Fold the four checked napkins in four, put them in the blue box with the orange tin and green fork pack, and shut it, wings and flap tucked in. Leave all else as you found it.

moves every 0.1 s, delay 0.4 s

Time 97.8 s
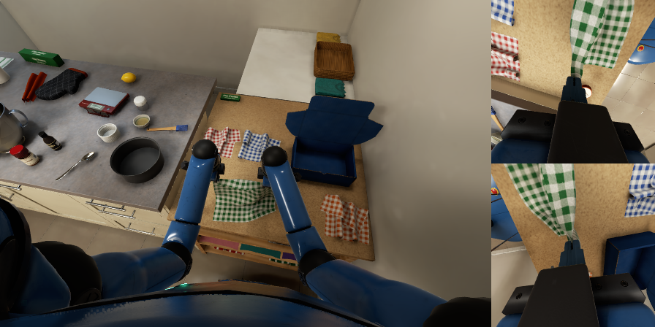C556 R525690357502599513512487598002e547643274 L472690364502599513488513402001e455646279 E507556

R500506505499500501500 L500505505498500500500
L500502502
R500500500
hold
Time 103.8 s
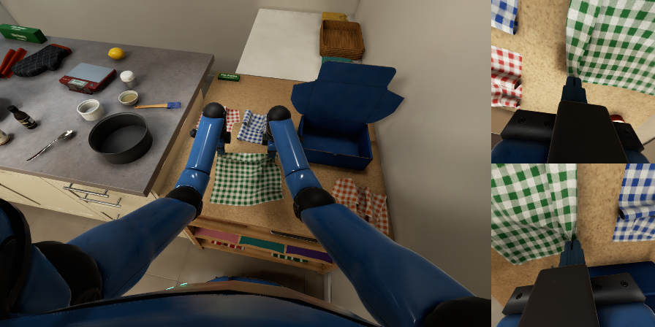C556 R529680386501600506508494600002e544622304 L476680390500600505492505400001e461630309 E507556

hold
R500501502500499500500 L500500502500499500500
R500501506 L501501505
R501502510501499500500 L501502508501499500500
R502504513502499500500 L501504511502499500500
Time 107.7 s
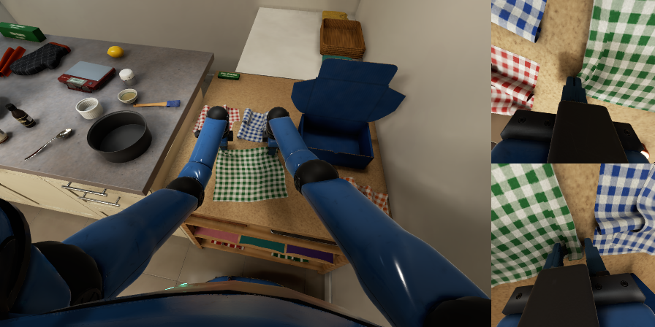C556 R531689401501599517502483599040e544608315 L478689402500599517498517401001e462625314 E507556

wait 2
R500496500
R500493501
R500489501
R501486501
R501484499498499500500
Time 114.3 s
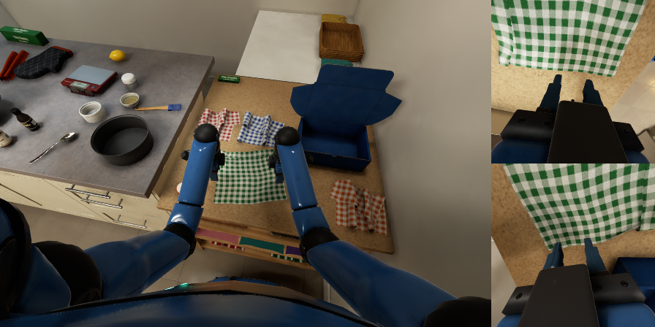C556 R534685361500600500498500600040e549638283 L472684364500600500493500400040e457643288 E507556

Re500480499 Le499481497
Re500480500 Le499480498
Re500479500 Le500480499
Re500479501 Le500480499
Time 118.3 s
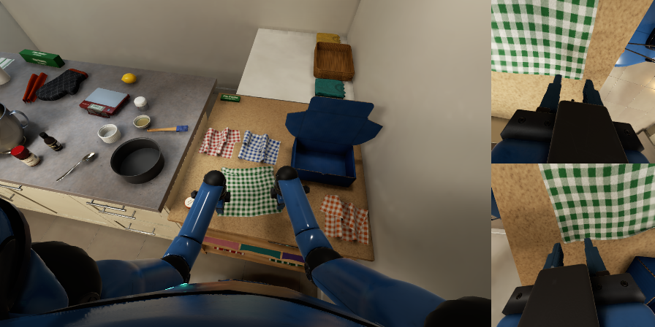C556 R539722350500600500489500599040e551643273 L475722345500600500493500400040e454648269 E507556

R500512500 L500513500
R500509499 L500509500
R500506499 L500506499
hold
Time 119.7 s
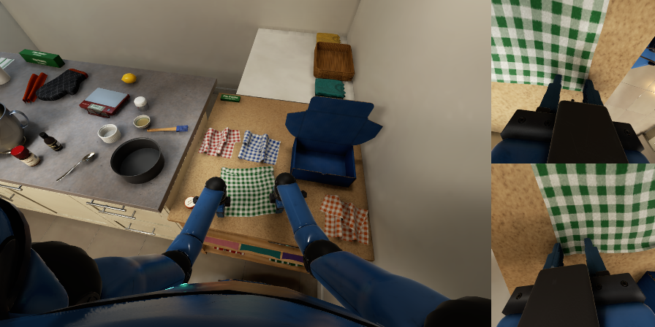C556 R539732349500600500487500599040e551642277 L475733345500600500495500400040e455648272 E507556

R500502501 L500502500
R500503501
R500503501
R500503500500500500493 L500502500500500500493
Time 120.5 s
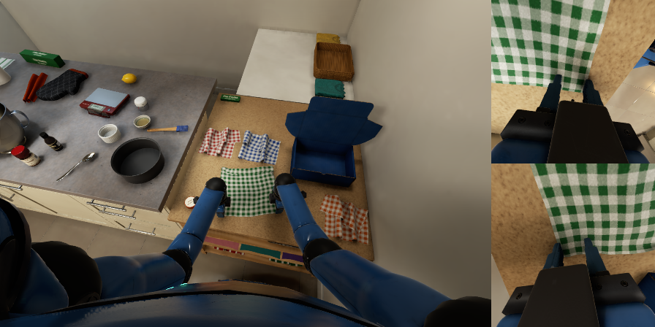C556 R539733350500600500487500599040e551641279 L475733346500600500495500400040e455648273 E507556

R500504500
R500503500499500500493 L500502500500500500493
hold
hold
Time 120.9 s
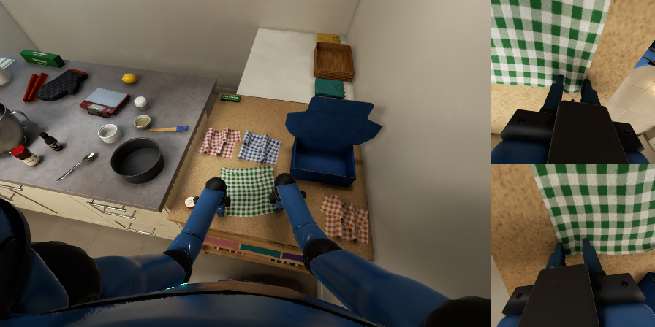C556 R539733350500600500487500599033e551641278 L475733345500600500495500400033e455648273 E507556

R500503500500500500504 L500503500
hold
L500502500
R500503499500500500493 L500502500500500500493
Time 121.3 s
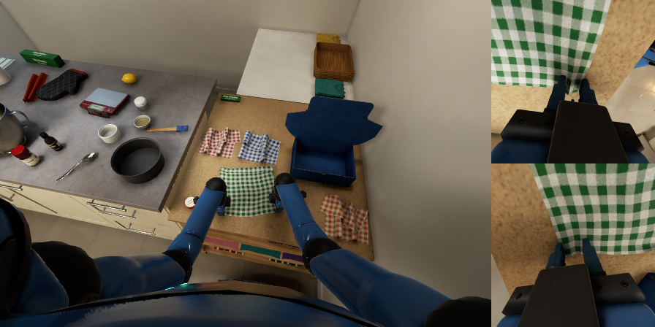C556 R539733350500600500487500599026e551641279 L475733345500600500495500400027e455648273 E507556

hold
hold
hold
hold
L500503499
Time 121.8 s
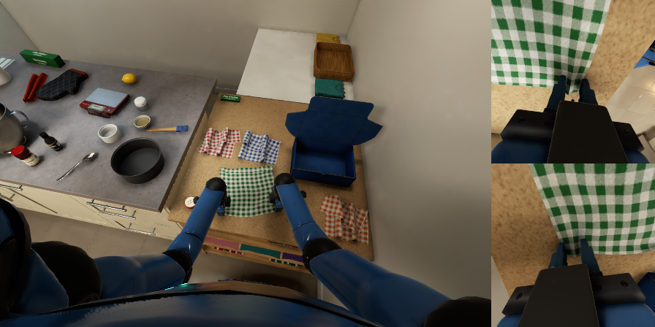C556 R539733350500600500487500599027e551641278 L475733345500600500495500400027e455648273 E507556

R500503499499500501493 L500503499500500500493
hold
R501503499500500500500
hold
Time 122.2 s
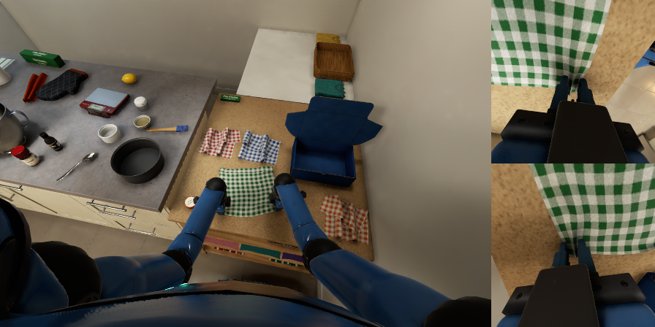C556 R538733350500600500487500599020e550641278 L475733345500600500495500400020e455648273 E507556

R501503499500500500495 L500502499499500500495
hold
L499503500500500500497
R500502499
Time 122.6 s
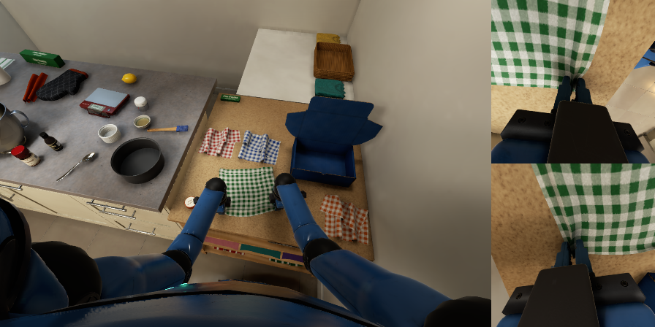C556 R539733350500600500487500599013e551641278 L475733345500600501495501400013e455648273 E507556

L500502499499500500506
hold
hold
L499503499
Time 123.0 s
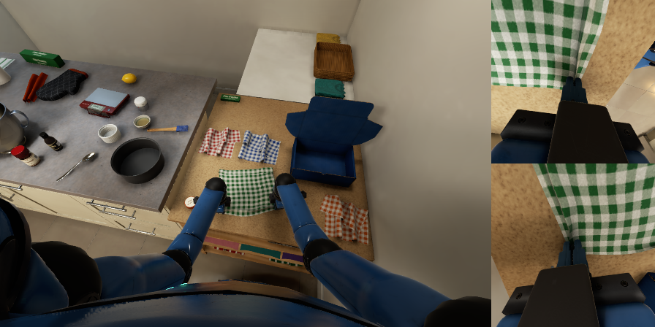C556 R538733350499600500487500599006e551641278 L475733346500600501495501400002e455648273 E507556

R501503499499500500495 L499503499500500500495
hold
L500502499
R500502499
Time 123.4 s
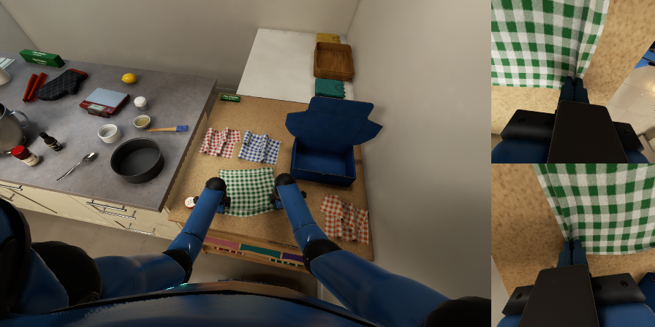C556 R538733350500600500487500599006e551641278 L475733345500600500495500400006e455648273 E507556

L499503499
hold
R500503499
hold
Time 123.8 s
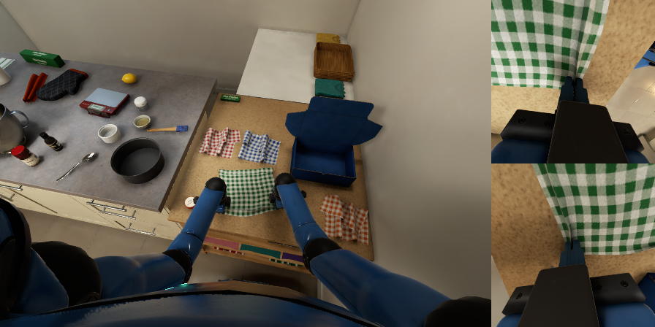C556 R539733350499600500487500599002e551641278 L475733345500600500495500400002e455648273 E507556

hold
R501499500500501500500 L499499500500499501500
R501494501500502500500 L499494502500498501500
R501486503500503500500 L500486506500496500500
R501479504500505499500 L500479509500495500500
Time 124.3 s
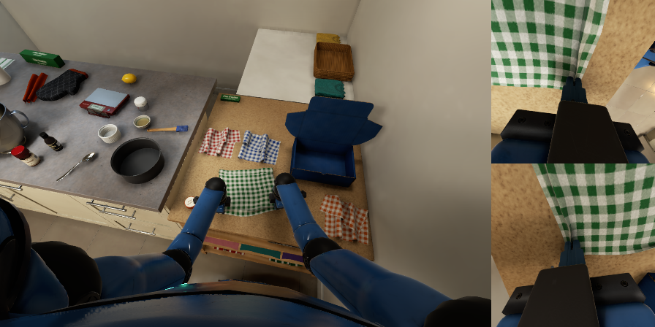C556 R538733350500600500487500599002e551641279 L475733346501600500495500400002e455648273 E507556

R501474504500506499500 L499474510500496500500
R501472504501505500500 L499471511500497500500
R501470505502504500500 L499469512501499500500
R500469506502504500500 L499469513502502501500
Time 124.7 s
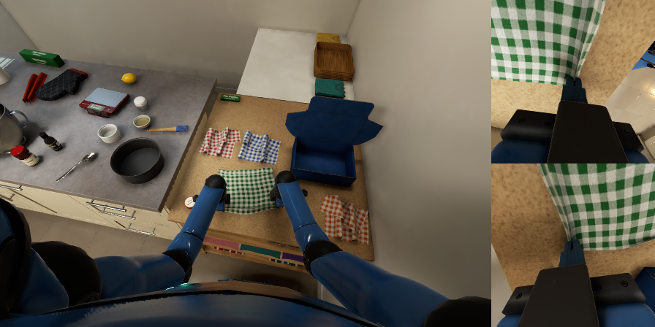C556 R539727351500600500492500600002e551642276 L475727347500600500500500400002e455647273 E507556

R500469505502503500500 L498469514503503501500
R500470505502503500500 L498470513503503500500
R499470505503503500500 L499470512502502500500
R499469504503503499500 L499469510502502500500
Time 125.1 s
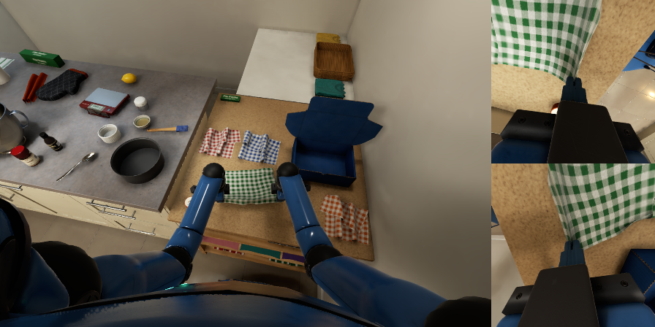C556 R539714353500600503499497600002e551643274 L474714353500600502501502400002e455647275 E507556

R500470503503502499500 L499469507503503500500
R500470502503502500500 L499470504504503500500
R500469498505503500500 L499469500505502500500
R500468495506502499500 L499468497506502500500
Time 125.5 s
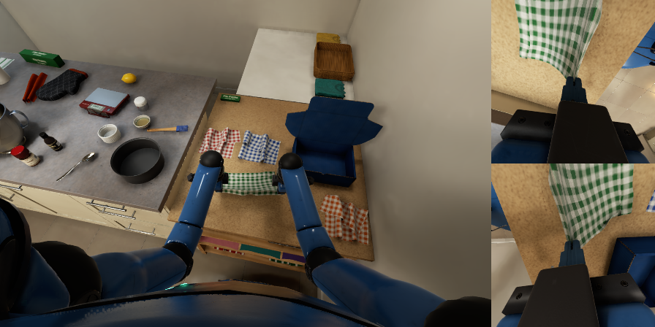C556 R539700355500600507504493600002e551644272 L474700358500600506497506400002e455646277 E507556

R500466491507502499500 L499466494507502500500
R499465488507502499500 L499466492507502500500
R499467484507502499500 L499467490507502500500
R498470483507502499500 L498469488507502500500
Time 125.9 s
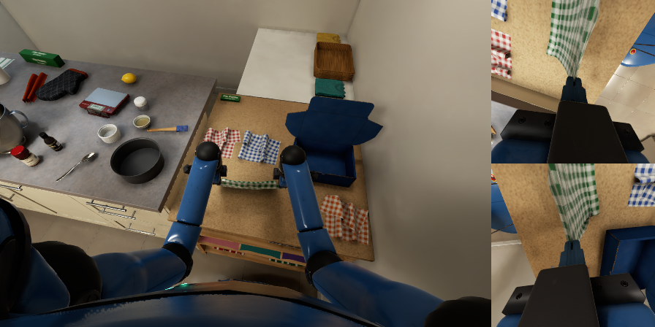C556 R538686355501599514507486599002e552645269 L473686359501599514493514401002e455647275 E507556

R498473481506502499500 L498472487507502500500
R498477480506502499500 L498477485507502499500
R498483479506501499500 L498483484506501499500
R498488478506501499500 L497488482505501500500
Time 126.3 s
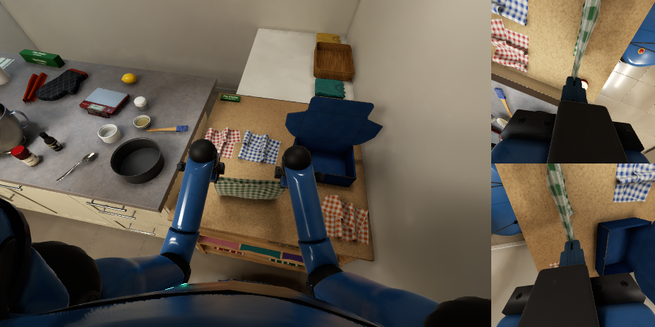C556 R538671349503597525510474596002e552647262 L473671355502597525491525404002e454648270 E507556

R497491475505501500500 L497491477505500500500
R497494472504501500500 L497493473504500500500
R497496472503500499500 L497495472503500500500
R497497474502500499500 L496497473503500500500
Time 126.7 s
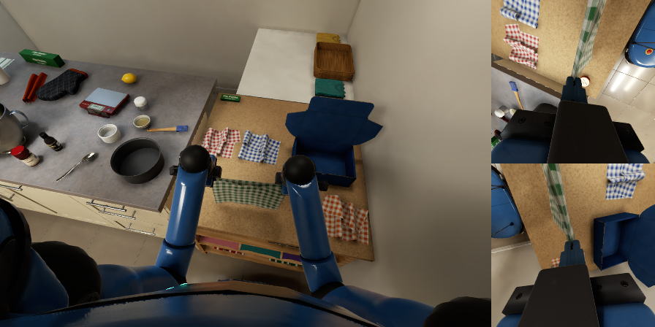C556 R537663339504594534511465593002e553649253 L472663347504594534489534407002e452649262 E507556

R498498481502500500500 L497499480
R499499488 L498500487501500500500
R500500495
R500501499
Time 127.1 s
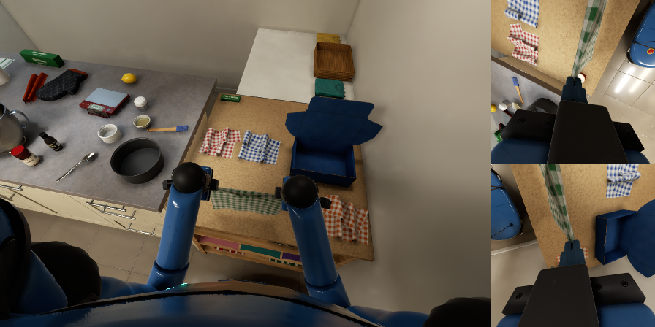C556 R535661327505592539512461591002e556650241 L471661335504592539489539409002e448650248 E507556

L500500501
hold
hold
hold
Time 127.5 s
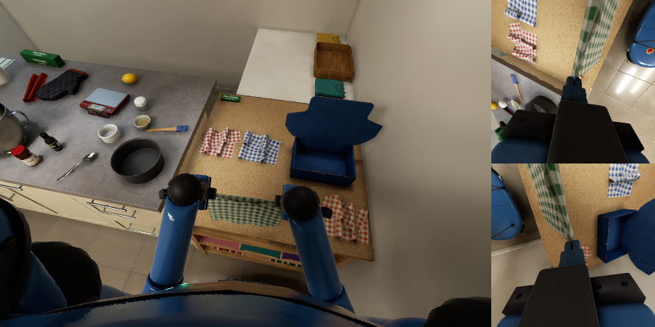C556 R535661324505591540512460591002e558650238 L470661332504592540489540409002e447649244 E507556

hold
R501500500
hold
hold
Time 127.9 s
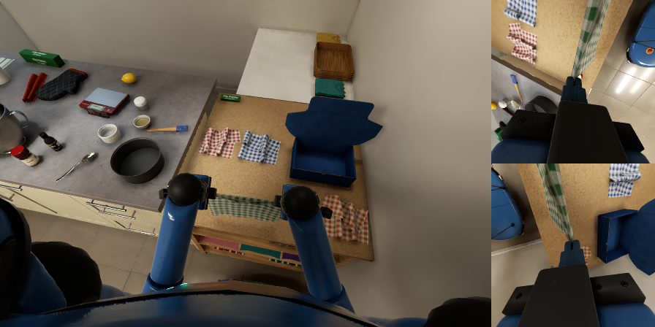C556 R535661324505592540512460591002e558650238 L470661332504592540489540409002e447649244 E507556

hold
hold
hold
hold
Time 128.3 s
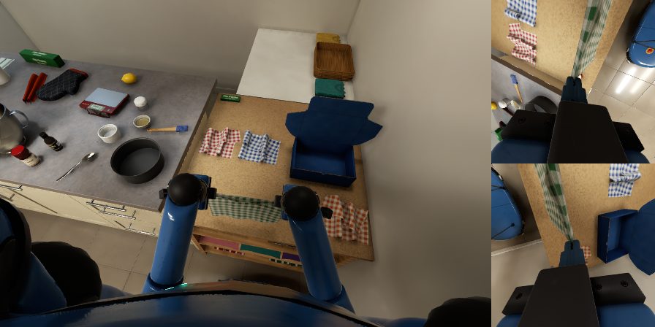C556 R535661324505592540512460591002e558650238 L470661332504592540489540409002e447649244 E507556

hold
hold
hold
hold
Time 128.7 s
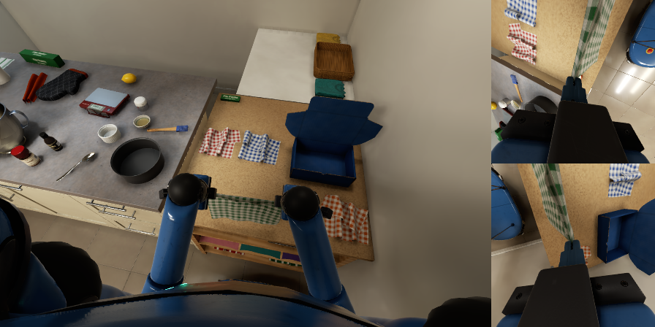C556 R535661324505592540512460591002e558650238 L470661332504592540489540409002e447649244 E507556

hold
hold
hold
hold
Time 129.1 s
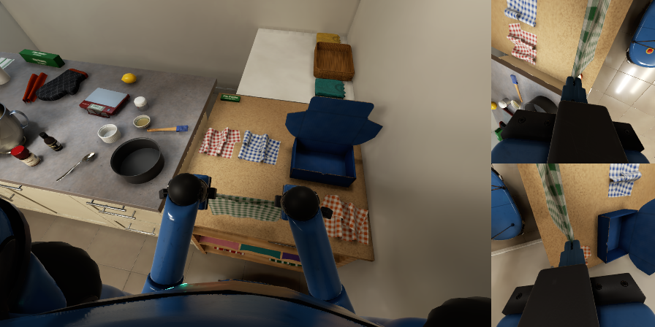C556 R535661324505592540512460591002e558650238 L470661332504592540489540409002e447649244 E507556

hold
hold
hold
hold
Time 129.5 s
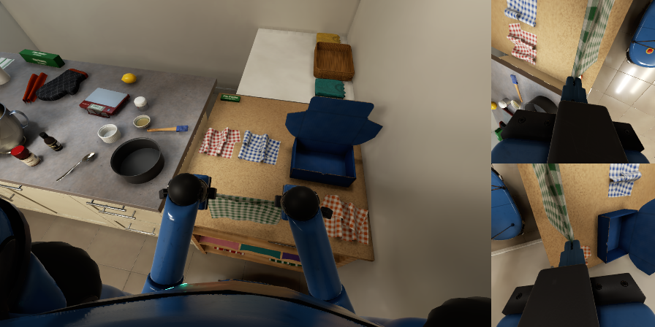C556 R535661324505592540512460591002e558650238 L470661332504592540489540409002e447649244 E507556

hold
hold
hold
R500504499499500499500 L499504499499500500500
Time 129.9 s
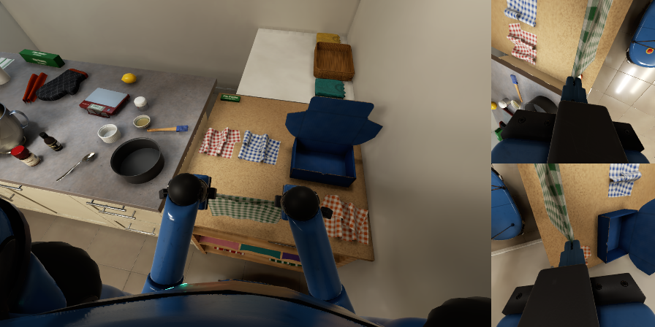C556 R535661324505592540512460591002e558650238 L470661332504592540489540409002e447649244 E507556

R500509499498500500500 L499509499498500500500
R501514499497500500500 L499514499497500500500
R501517500496500500500 L499518500496500500500
R501517505495500500500 L500517505496500500500
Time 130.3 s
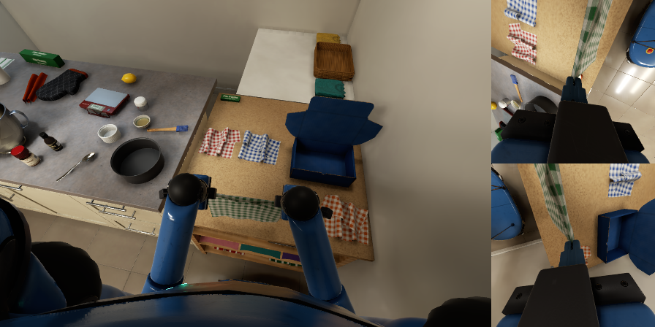C556 R535661324505592539511460591002e558650238 L470661332504592539489539409002e447649244 E507556

R502516512496500500500 L501515511496500501500
R503514520496500500500 L502514520496500501500
R504512526496500501500 L502512526497500501500
R504511527496500501500 L502511527497500501500
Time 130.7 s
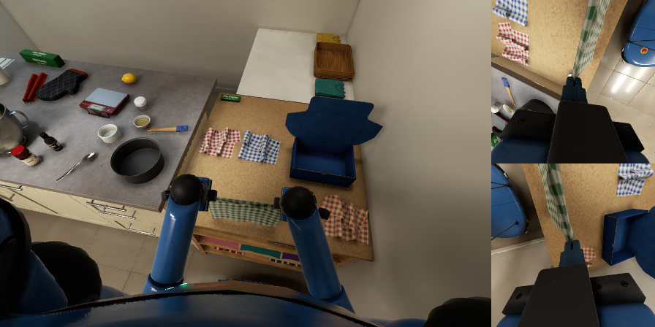C556 R535668325505594534511466593002e558650238 L470668333505594534489534407002e447649245 E507556

R504510525497501500500 L503511525496500501500
R504510523497501500500 L502510524496500501500
R503510523497500500500 L502510523497500500500
R503511522496500500500 L502511522497500500500
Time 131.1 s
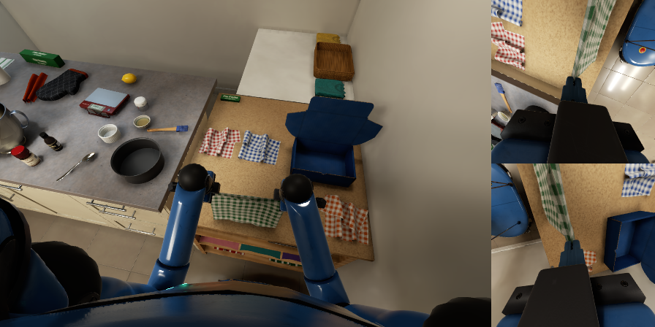C556 R536674334503596528511472595002e555649247 L471674342504596528488529405002e450650255 E507556

R503513521496500500500 L502513521496500501500
R503515521496500500500 L502514521496500501500
R503515520496500501500 L502516520496500501500
R503516519496500501500 L502517519495500501500
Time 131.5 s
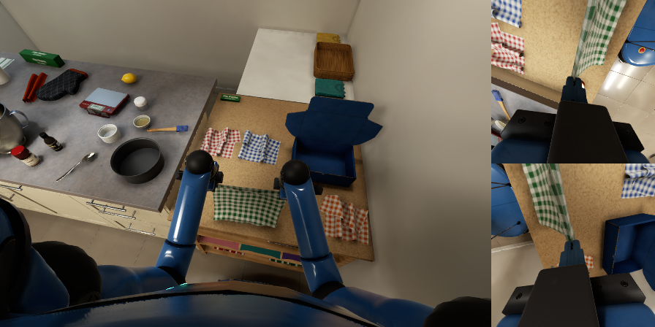C556 R537679344503597522512478597002e553648258 L473679352504597523488523403002e453649266 E507556

R503517519496500500500 L502517519495500501500
R503518518495500500500 L501517519496500501500
R503518518496500501500 L501517518496500501500
R503517519497500500500 L502517519497500501500
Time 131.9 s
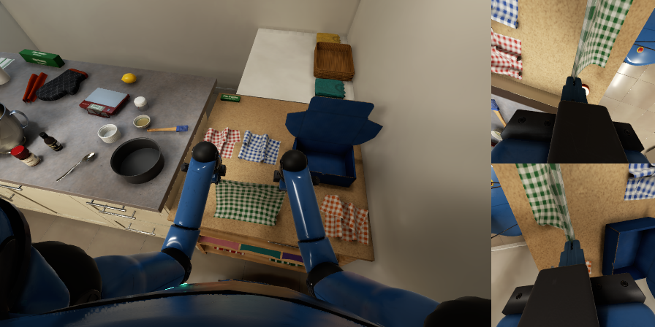C556 R539687353502599516512484598002e552646267 L474687361503599515488515402002e455647276 E507556

R503517520498500500500 L502517519498500501500
R503517520498501500500 L502517520
R503517519 L502517520499500500500
R503517520500500500500 L502517519
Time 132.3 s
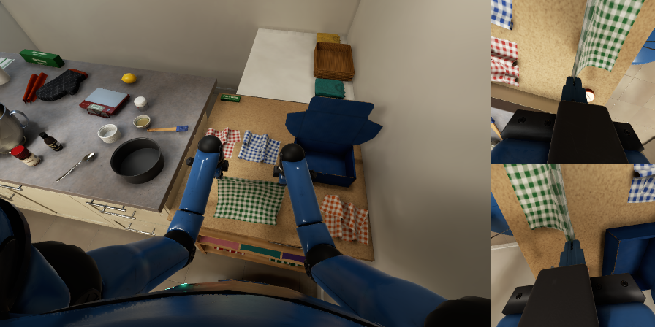C556 R540695361501600509512491599002e551642277 L475695369502600509488509401002e457643286 E507556

R503517519499500500500 L502517519499500500500
R503514517 L501515517
R503512515 L501513515
R502509511500500500500 L501509511500500501500
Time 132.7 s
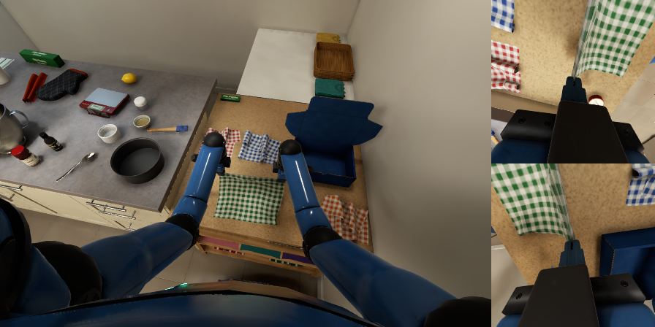C556 R541703370501600507512493599002e551637287 L476703378501600507488507401002e459639296 E507556

R502505507 L500505507
R501502503 L500502503
hold
R501499500
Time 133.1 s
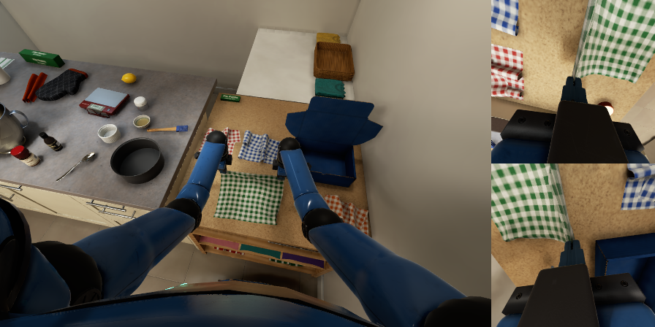C556 R542709376501600505513495599002e550630296 L477709384501600505488506401002e460633304 E507556

hold
hold
hold
R500499497499500500500 L499500497499500500500
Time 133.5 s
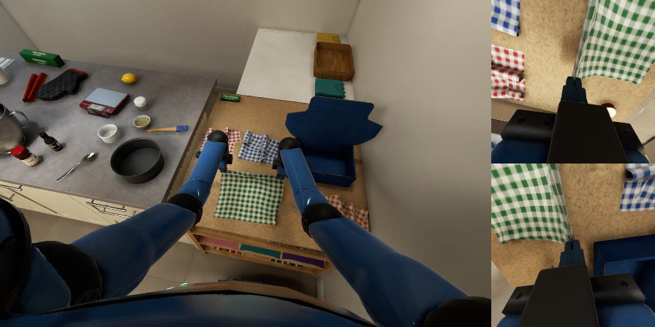C556 R542710377501600505513494599002e550629297 L477709385501600506488506401002e461632305 E507556

R500499493 L498500493
R499499488498500500500 L498499487498500501500
R498499483497500500500 L497499483497500501500
R497499480497500500500 L496500479497500501500
R497500477497500500500 L496500477497500501500
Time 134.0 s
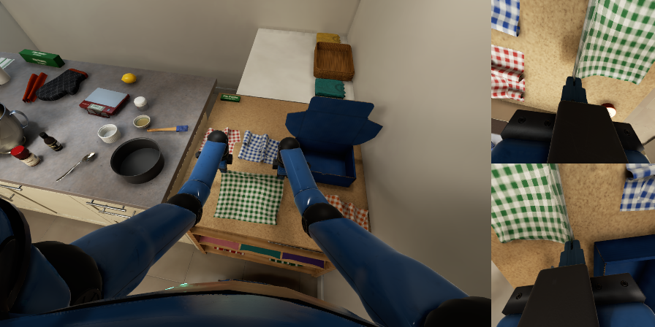C556 R542710376501600505512495599002e550630296 L477710384501600505488505401002e460633304 E507556

R497502477 L497502477
R498505477 L497505477
R498508478 L497509477
R498510478 L497511478
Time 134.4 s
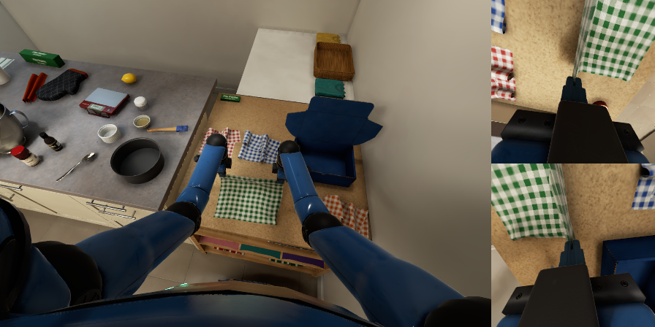C556 R540710368500600501512499599002e550635289 L476710376500600501488501401002e459638297 E507556

R498512479 L497512479
R498513480 L497513480
R498514481 L497514481
R498515482 L497515482
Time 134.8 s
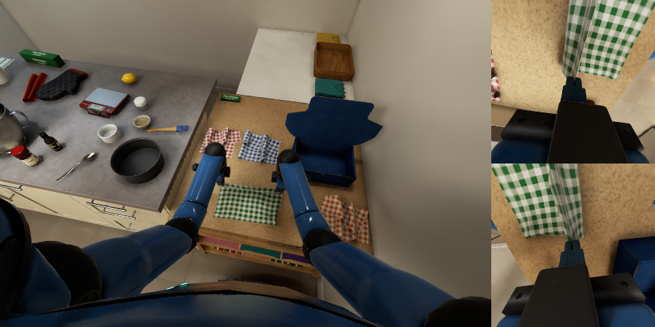C556 R539712359500600500512500599002e551641279 L474712367500600500488500401002e457642288 E507556

R498516483 L497516483
R499517485 L497517484
R499517487 L498517488
R499515491 L499515491
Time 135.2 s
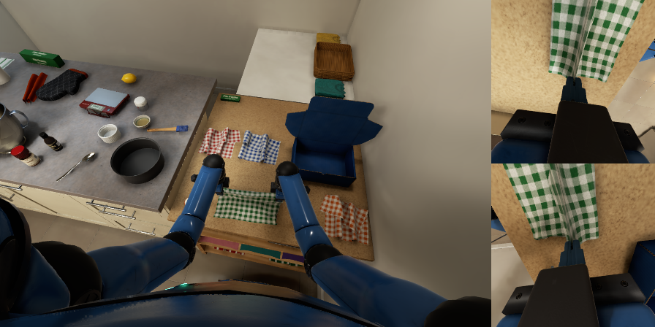C556 R538718350500600500512500599002e551644272 L473718358500600500488500401002e456645280 E507556

R500511495 L499511495
R500508497 L499508497
R500504498
L499501499
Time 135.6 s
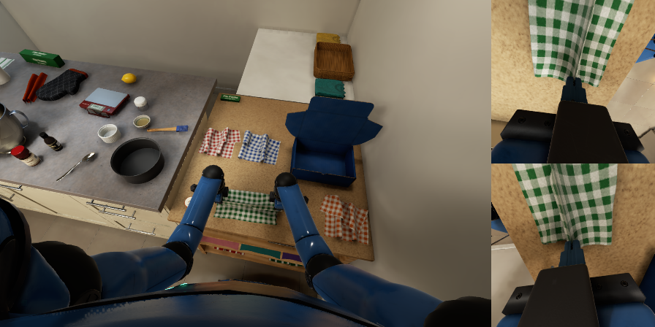C556 R537726344500600500512500599002e552645268 L473726352500600500488500401002e455647277 E507556

hold
hold
R500501500 L499500500
R500502500 L499502500
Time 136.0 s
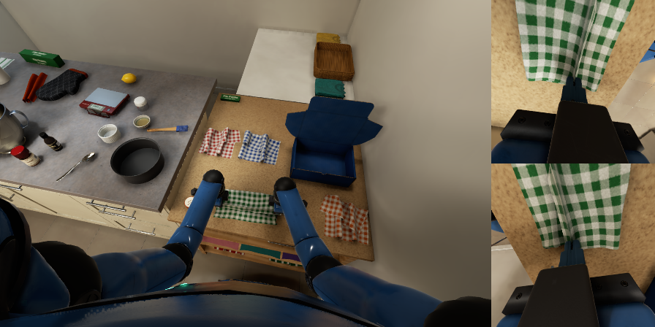C556 R537729343500600500512500599002e552645268 L472729351500600500488500401002e455647276 E507556

R500503499 L499503500
R500504498 L499504499
R500505498 L499504499
R500504499 L500504499
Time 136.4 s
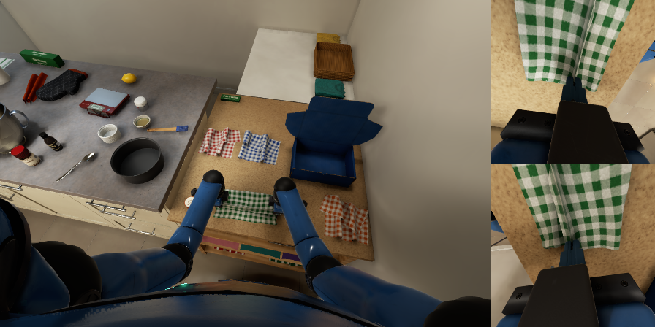C556 R537729343500600500512500599002e551645268 L472729351500600500488500401002e455647276 E507556

R500503499 L500503499
R500502499 L499502500
R500501500
hold
